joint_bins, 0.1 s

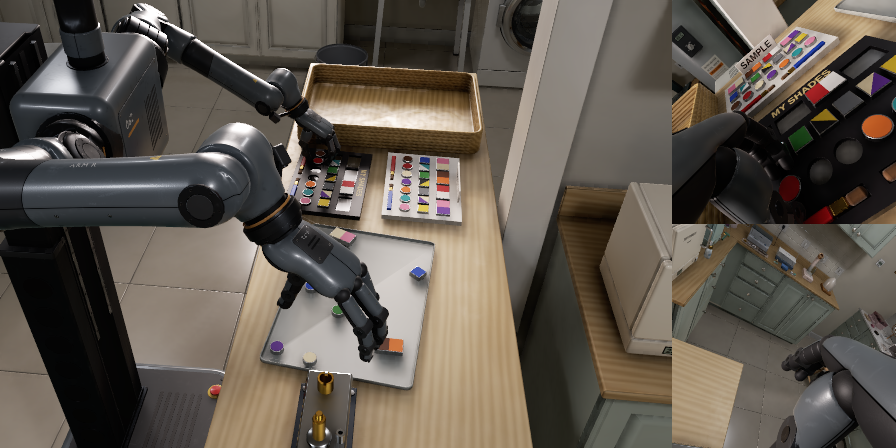R joints 40 123 -34 92 -71 63 -163, 502 -486 451, 0 0 -100, 94 -35 0, 96, tips 17 -13 122, 29 106 123, 6 107 125, -18 107 121. L joints -37 72 1 116 51 -30 18, 403 472 30, -2 0 -100, -100 8 2, 33, tips 16 -22 124, 26 -72 124, 6 -71 124, -13 -41 62. Torso joints 695. Base. Camera 534 -1025 1033, -4 77 -63, 100 7 2

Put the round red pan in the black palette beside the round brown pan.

128 128 128 128 128 128 128 255 128 128 128 128 128 128 128 128 128 128 128 128 128 129 129 128 129 128 128 96 128 128 128 128 128 129 128 128 128 128 128 129 128 128 128 128
